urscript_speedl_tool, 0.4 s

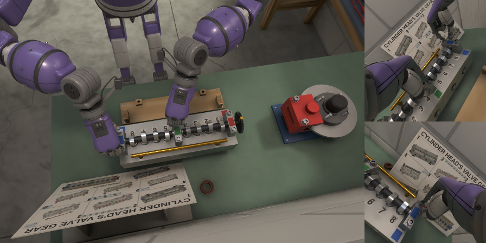R -177 705 197, 0 100 0, 33 0 -94, 11, tips 15 30 125, 15 68 126, 7 43 74, -10 40 66. L -6 706 289, 0 100 -1, 26 1 97, 11, tips 15 -30 124, 15 -69 126, 6 -43 74, -10 -40 66. Base. Camera 868, 2 93 36, 100 -3 0

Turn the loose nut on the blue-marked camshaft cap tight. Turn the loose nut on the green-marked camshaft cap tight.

speedl(in_tool([0.051, 0.046, 0.000, 0.00, 0.00, 0.00]), a=5) # right
rq_move(234) # right
set_thumb([0.000, 0.000, 0.000]) # right
set_index([0.000, -0.003, 0.001]) # right
set_middle([0.000, 0.000, 0.000]) # right
set_ring([0.000, 0.000, 0.000]) # right
speedl(in_tool([-0.050, -0.046, 0.001, 0.00, 0.00, 0.00]), a=5) # left
rq_move(233) # left
set_thumb([0.000, 0.000, 0.000]) # left
set_index([0.000, 0.000, 0.000]) # left
set_middle([0.000, 0.000, 0.000]) # left
set_ring([0.000, 0.000, 0.000]) # left
set_base([0.000, -0.001, -0.004])
